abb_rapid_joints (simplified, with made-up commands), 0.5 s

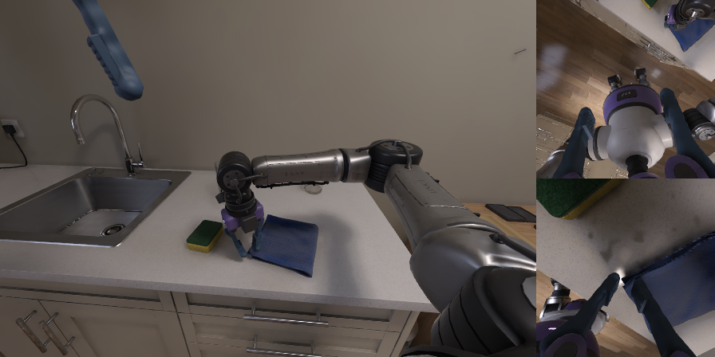R joints 95 54 -94 111 -90 94 69, 447 -280 38, -2 -10 -99, -21 -97 10, 20. L joints 157 2 -106 72 -23 102 -112, 307 -32 416, 0 0 -100, 0 -100 0, 100. Torso joints 209. Camera 110 -59 421, 69 -58 -44, -64 -77 0
T_ROB_R: MoveAbsJ [94.5,54.1,-93.9,110.9,-89.7,94.5,68.8], v10, fine, tool0;
T_ROB_R: g_MoveTo 20.5;
T_ROB_L: MoveAbsJ [157.3,1.9,-105.8,72.0,-22.8,102.2,-112.1], v10, fine, tool0;
T_ROB_L: g_MoveTo 100.0;
Set_torso [209.3];

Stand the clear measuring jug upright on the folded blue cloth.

T_ROB_R: MoveAbsJ [96.4,51.7,-92.2,108.2,-87.5,97.1,68.4], v60, fine, tool0;
T_ROB_R: g_MoveTo 24.4;
